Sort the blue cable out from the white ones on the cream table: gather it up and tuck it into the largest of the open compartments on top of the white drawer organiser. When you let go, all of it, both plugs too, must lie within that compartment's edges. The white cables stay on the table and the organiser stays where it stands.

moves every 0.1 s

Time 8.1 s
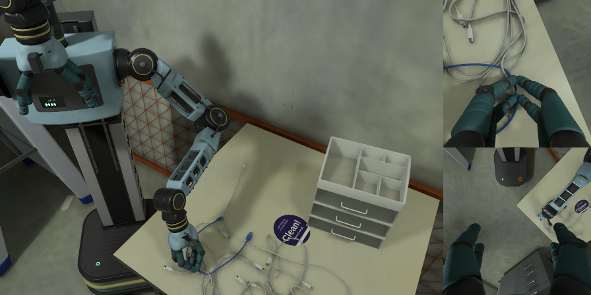C543 R416603390500600500598500518112t519434631i519566631m481566631r481434631e353581419 L477735371524590465418500443000t519504632i519494633m481493633r481508633e491672461

L499471501
L499463501
L499459501
L500458501501498501500
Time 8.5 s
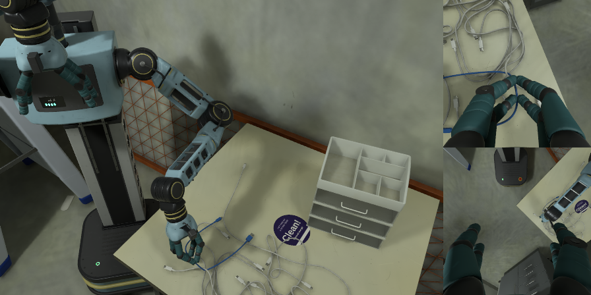C543 R416603390500600500598500518112t519434631i519566631m481566631r481434631e353581419 L477723371524590465418500443000t519504632i519494633m481493633r481508633e494669461

L500460502501494503500
L501459503500490505500
L502455504500485508500
L503449504500483510500
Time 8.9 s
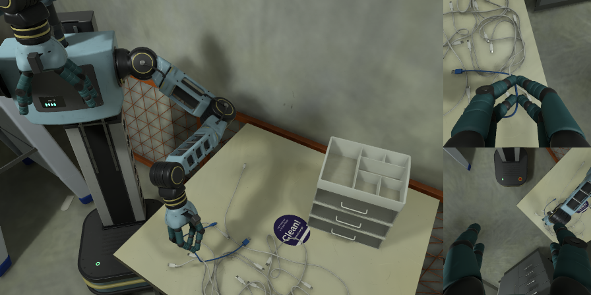C543 R416603390500600500598500518112t519434631i519566631m481566631r481434631e353581419 L478708372522592467426494433000t519504632i519494633m481493633r481508633e496665460

L504444505500481511500
L504443505501481511500
L503443506501480511500
L503443505501480511500e503484486
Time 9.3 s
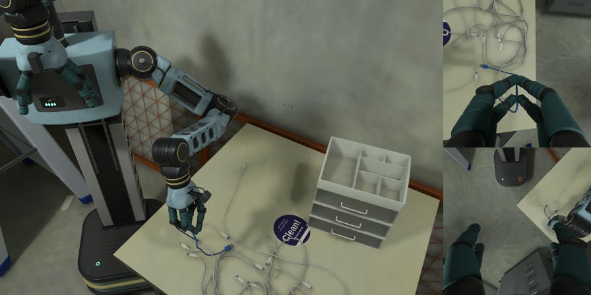C543 R416603390500600500598500518112t519434631i519566631m481566631r481434631e353581419 L479689374517595472444485418000t519504632i519494633m481493633r481507633e497661457

L503443505500480510500e507474487
L504446505500482510500e510467490
L503452505500484509500e510466493
L503460505501486508500e508469495
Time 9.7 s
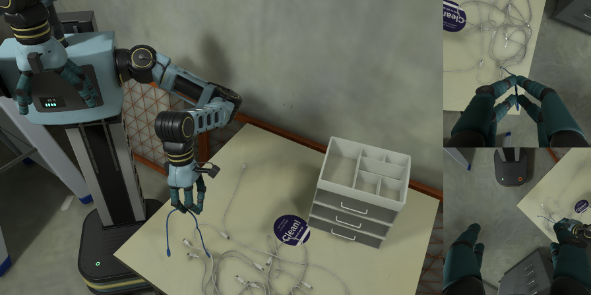C543 R416603390500600500598500518112t519434631i519566631m481566631r481434631e353581420 L480672376511596475464480409000t519504632i519494633m481493633r481507633e500651454

L502470504501490506500e505478497
L501479503500493504500e502486497
Le501494499
hold
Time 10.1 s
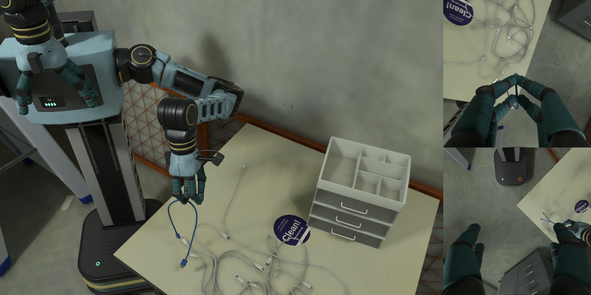C543 R416603390500600500598500518112t519434631i519566631m481566631r481434631e353581419 L481665376509597476473479406000t519504632i519494633m481493633r481507633e502645453

hold
hold
hold
hold
